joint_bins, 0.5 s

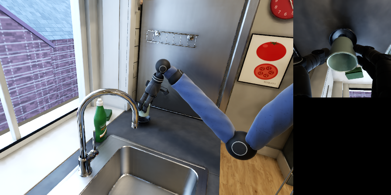R joints 24 -10 21 103 -41 -110 -67, 822 -288 111, 28 -3 -96, 6 100 -1, 57, tips 0 -41 177, 15 35 178, -15 43 178. Torso joints 927. Camera 506 546 570, 32 -85 -41, -92 -39 8

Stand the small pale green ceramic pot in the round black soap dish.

123 132 126 123 127 139 132 70 128 128 128 128 128 128 128 128 128 128
